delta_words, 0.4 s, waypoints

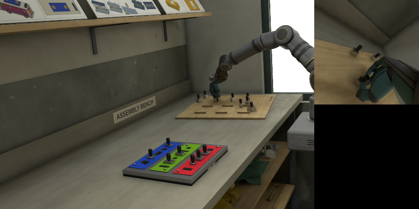R 262 397 1886, -1 100 2, -32 -3 95, 12, tips 14 22 91, 14 56 92, 6 37 62. Base. Camera 433, -2 21 98, 99 10 0

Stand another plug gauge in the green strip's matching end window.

R up 1 close 9t501504500i502491500m500500499
